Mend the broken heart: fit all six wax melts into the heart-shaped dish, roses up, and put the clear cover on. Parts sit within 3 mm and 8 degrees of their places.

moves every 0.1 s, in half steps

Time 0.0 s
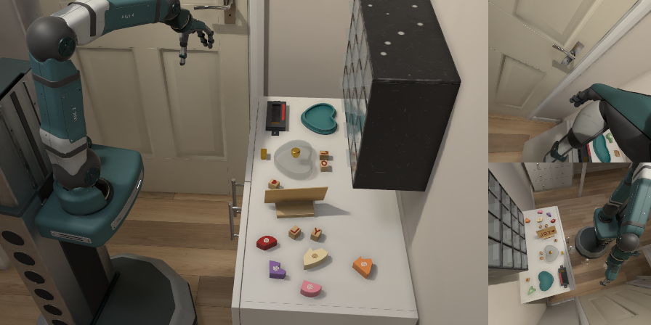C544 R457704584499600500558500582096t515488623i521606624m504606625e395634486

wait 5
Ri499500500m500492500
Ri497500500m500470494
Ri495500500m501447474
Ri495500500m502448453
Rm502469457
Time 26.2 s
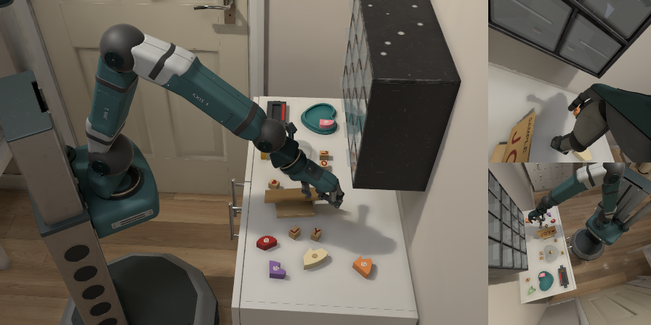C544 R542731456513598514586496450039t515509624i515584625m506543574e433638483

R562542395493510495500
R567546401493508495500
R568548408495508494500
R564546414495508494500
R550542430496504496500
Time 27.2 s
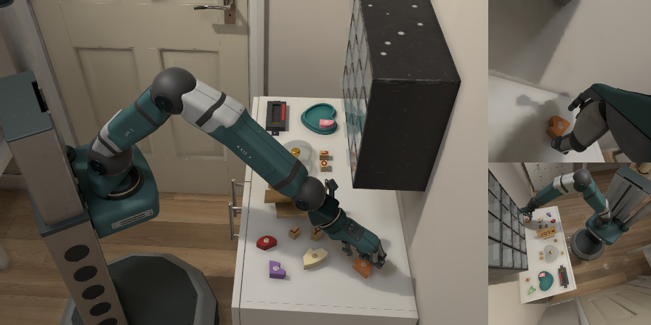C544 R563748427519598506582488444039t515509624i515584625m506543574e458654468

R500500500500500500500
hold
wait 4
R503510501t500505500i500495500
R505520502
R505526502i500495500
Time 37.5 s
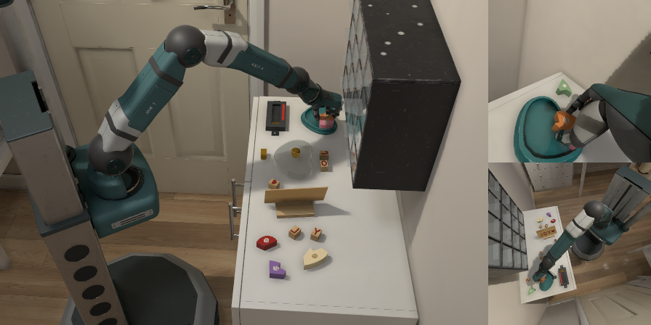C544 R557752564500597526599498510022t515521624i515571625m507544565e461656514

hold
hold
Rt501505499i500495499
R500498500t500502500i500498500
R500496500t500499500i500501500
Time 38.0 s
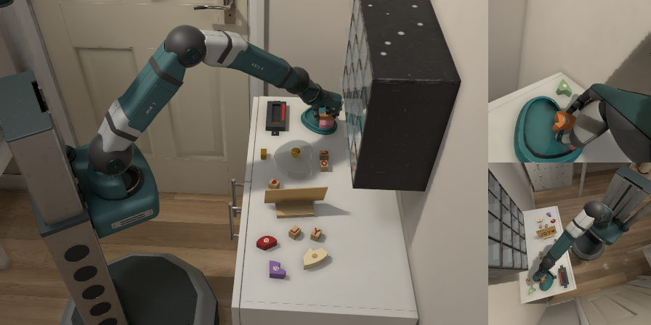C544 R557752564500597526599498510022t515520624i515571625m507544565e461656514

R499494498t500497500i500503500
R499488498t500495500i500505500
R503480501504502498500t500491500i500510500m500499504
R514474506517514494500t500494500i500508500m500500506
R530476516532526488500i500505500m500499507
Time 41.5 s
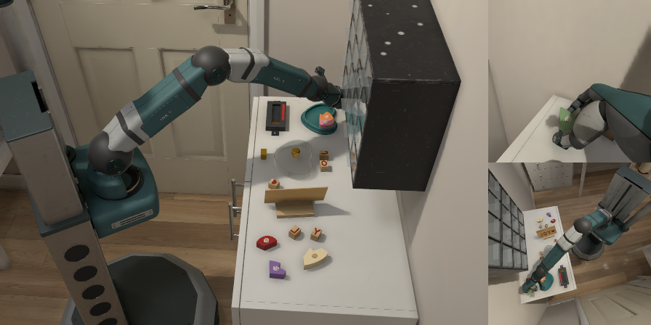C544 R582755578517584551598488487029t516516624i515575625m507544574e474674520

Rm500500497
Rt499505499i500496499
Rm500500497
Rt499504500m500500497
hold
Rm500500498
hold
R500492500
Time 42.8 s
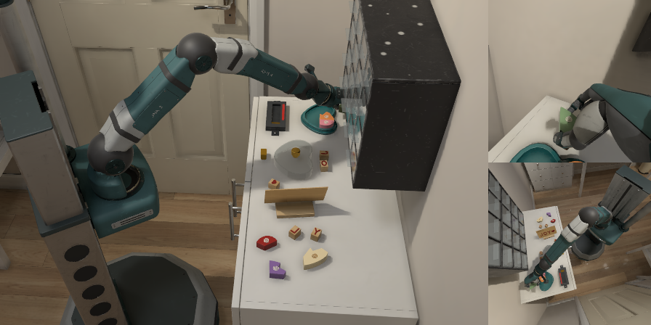C544 R572746568520585549598485487028t515516624i515574625m507544568e466662515

R436482409496508500500
R446502402499512503500
R454520404502516504500
R460530415504516504500
R467534434504514503500
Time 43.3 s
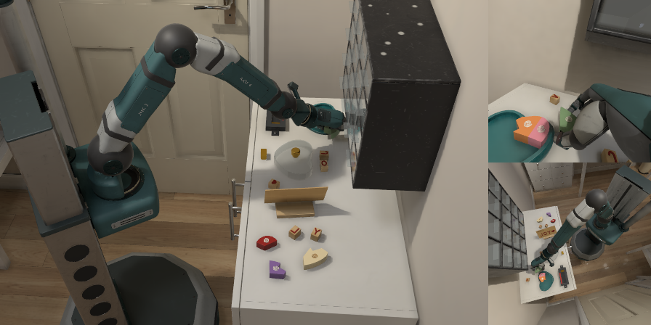C544 R559749544524585548596487475028t515516624i515574625m507544568e457651505

R478532451503510501500
R487526469501506502500
R494524483
R497518495
R499512498500502500500t501504500
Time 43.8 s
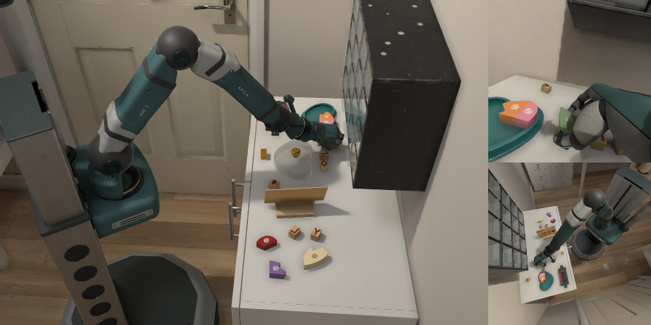C544 R556755539525584547595487472028t515516624i515574625m507544568e458651504

R499506498506504499500
R499506498512508496500
R499506498517510494500
R498506496519512493500
R498506496517510494500
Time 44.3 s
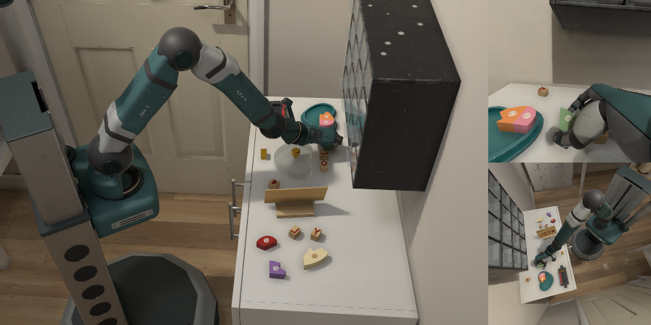C544 R556756538533576555592488462027t516517624i515575625m507544568e459652504

R499506498511506495500
R501504497505504497500
hold
R502502499
hold
Rt499503500
Rt499501500i500499500
R502498499t500499500i500501500
R502490499t500497500i500503500
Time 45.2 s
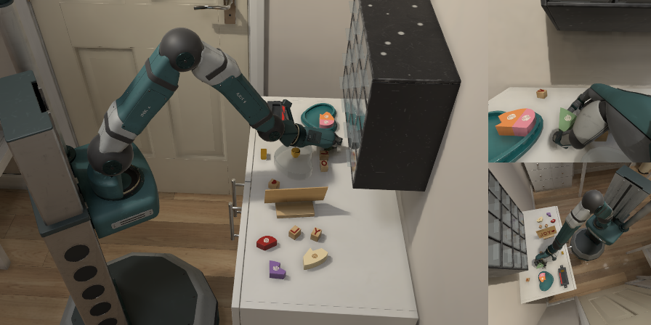C544 R556756538535574558591488460028t517517625i515576625m507544568e459652504

R500478500497498499500t500495500i500505500
R490456498487494504500t499484500i500517500m500500503
R480440496475486513500t499477500i500525500m500500504
R470438495461476520500t499480499m500500505
R463450494451466527500i501510499
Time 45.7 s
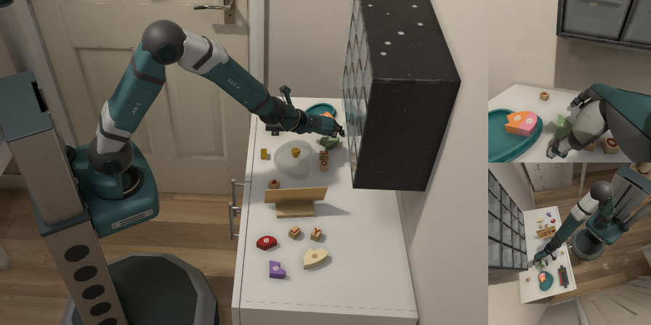C544 R552745537524585547595489471063t516495625i514601625m507544572e449645501

R462468495448458531500
R462484495451454531500
R464498496454452532500
R464504496460450531500
R467514496467456528500
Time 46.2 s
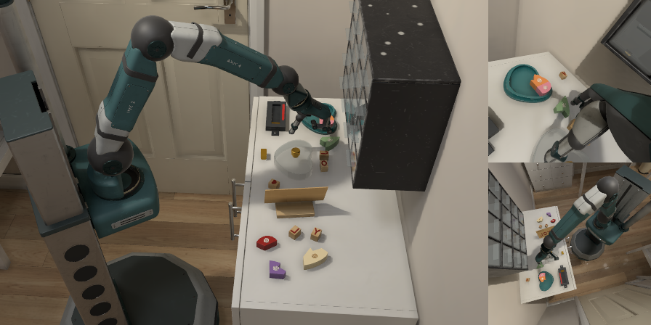C544 R541741534486599507598513513067t515491624i515603625m507544574e445643501

R471522496476464523500
R483524497487478513500
R494520501
hold
hold
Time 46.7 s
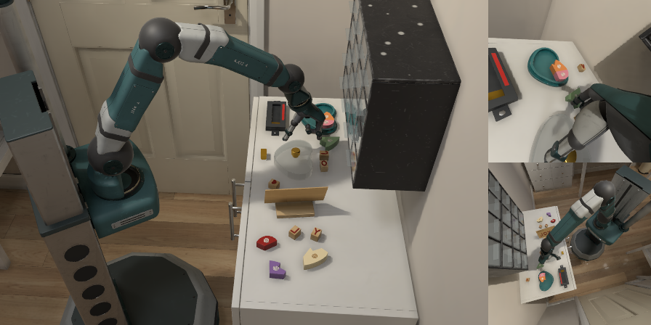C544 R536746533476597493593525528067t515491624i515603625m507544574e449645503

hold
hold
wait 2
R502514499
R504528500499500503500
R503532501
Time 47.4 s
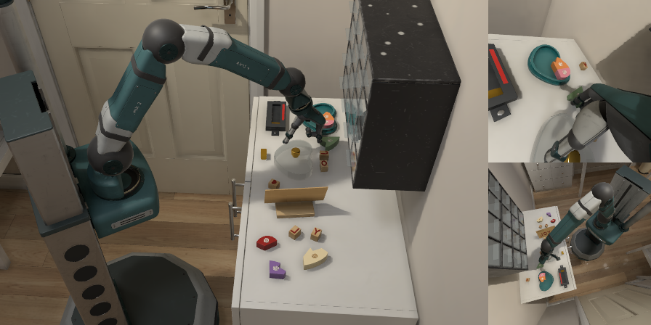C544 R537750533475596492592526528067t515491624i515603625m507544574e451646503

R501526502500500500500
R504514503
R509504509
R515500517500498500500
R519500524500496500500
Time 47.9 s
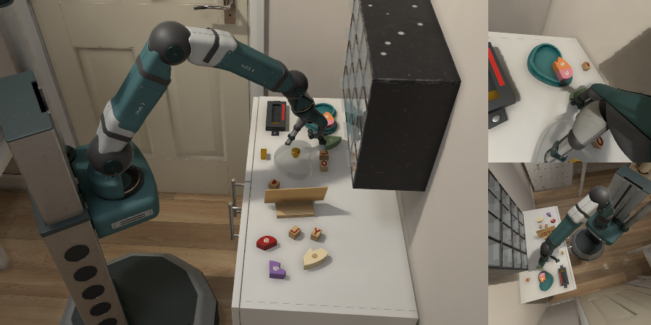C544 R539752535475596492592526529067t515491624i515602625m507544574e454649504

R523500524500496500500
R526500521
R521500514
R516498510
R504496503
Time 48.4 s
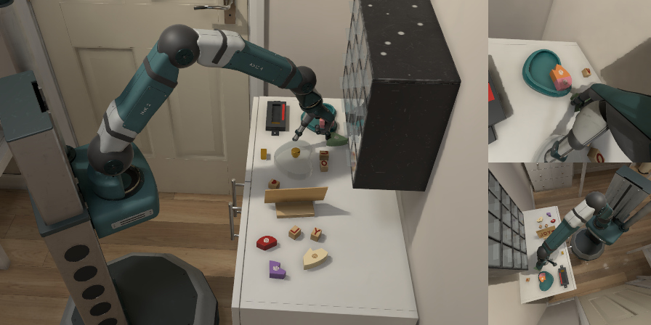C544 R544752540475596492592526530067t515491624i515603625m507544574e458652507

R496492497
R494480496
R495472498
R497480499
hold
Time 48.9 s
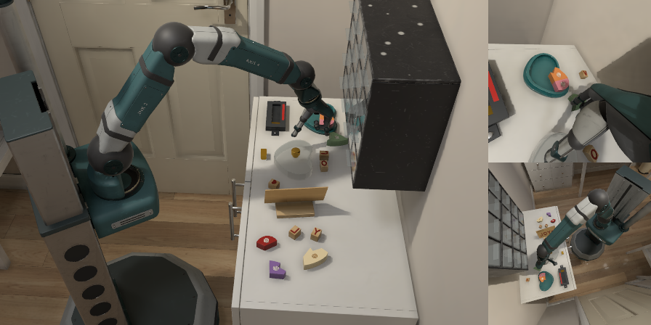C544 R543748539475597492592526530067t515491624i515603625m507544574e455650506

hold
R508494503497488495500t500508501i500494501
R516488505494476487500t500514501i500488501
R530484510489462479500i500488500
R538484512484450472500i500493500
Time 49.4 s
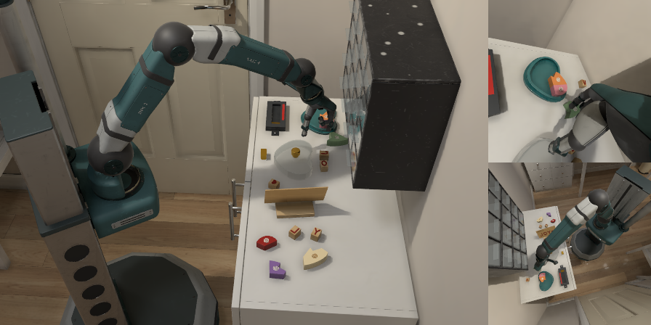C544 R548745540489598482586518548048t516504625i515590626m507544574e455650506

R540492513479444468500i500498500m500500499
R540502513478446466500t500502500i500497500m500500501
R535512512480454470500m499500500
R527520509484466477500t500502500m500500498
R515522504491482487500m500500501
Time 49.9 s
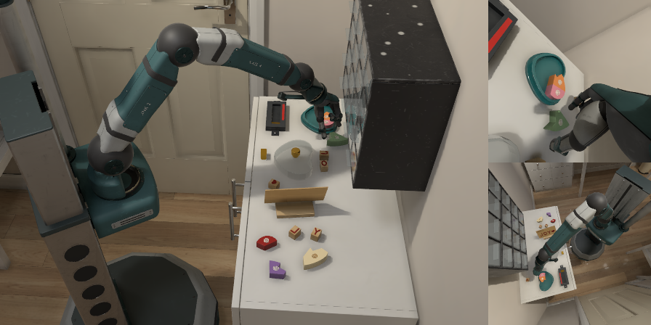C544 R559747543524592468563510577044t515506625i515587626m506544573e457652508

R505520502497494495500i500497500m500499500
Ri499500500m500500502
Rt500502500i500497500m500500499
R500500500500500500500t500500499i500502500m500500501
hold
Rm500500501
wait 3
R502508499502504504500t500506501i500496500
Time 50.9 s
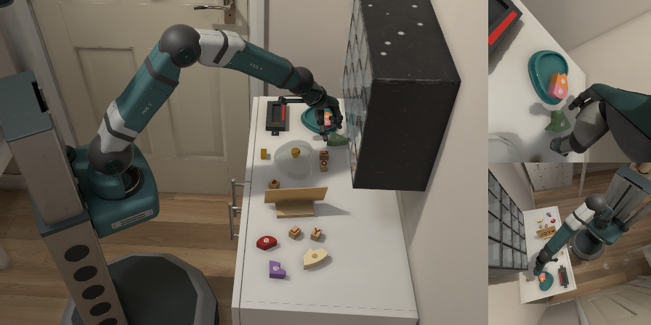C544 R559749543525591468562510577043t515507624i515587626m506543575e458653509

R504516500504508504500
R504524500504506504500i500496500
R502524499t500503500i500496500
R500520500i500496500
R500516500500500500500t500497500i500496500
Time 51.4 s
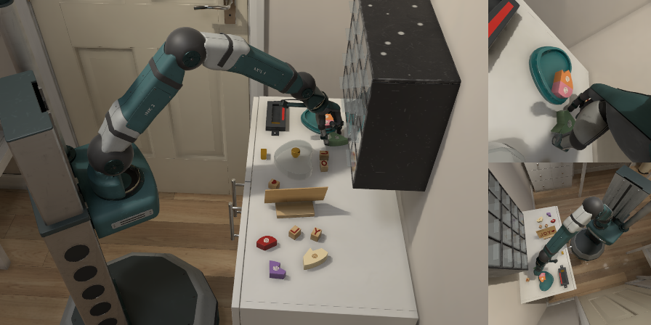C544 R560754543521593469565510575034t515513625i515581626m506543575e461655510

Ri500495500
Ri500495500
Ri500494500
Ri500494500
Ri500494500
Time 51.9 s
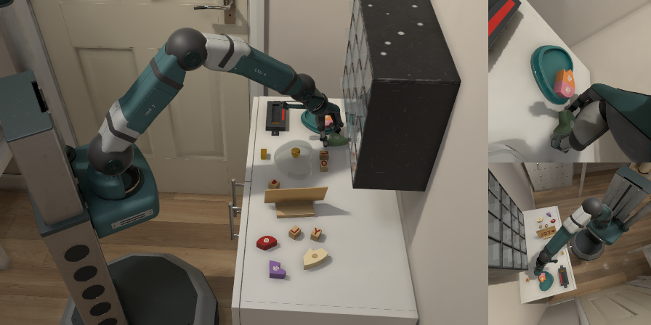C544 R560755543522593469565510575033t515510625i515574626m506543575e462656510

Ri500494500
Ri500494500
Ri500494500
Rt500502499i500497499
Rt500504500m500500498
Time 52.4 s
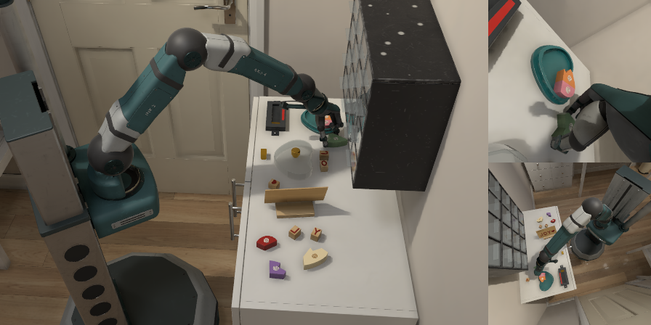C544 R560755543522593469565510575031t515509625i515567626m506543575e462656510

hold
Rt500503500m500500497
hold
hold
R503500501504510504500
R504500500510520511500
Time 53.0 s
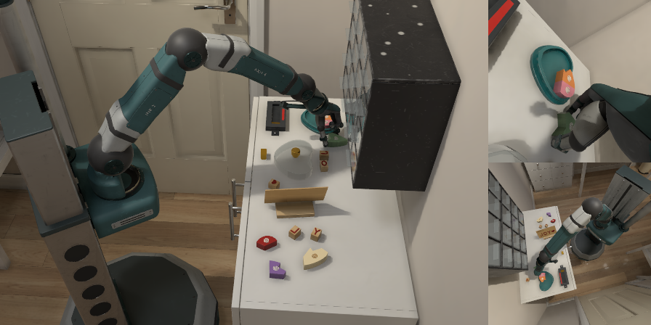C544 R560755543520593470567510573031t516510624i515568625m506544572e462656510

R506498499517530516500
R507498501522540518500
R507500501524544517500
R507500501523544515500
R506498499524546512500
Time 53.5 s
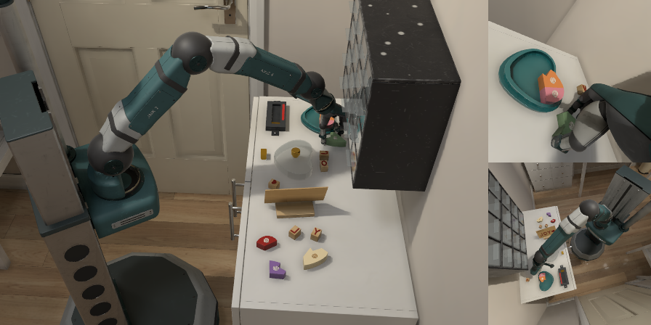C544 R561756544497599485587510548030t515510624i515568625m506544572e465659509

R505500497525546510500
R506500495526546507500
R504500496526546507500
R504500496527546504500
R504500496528544502500
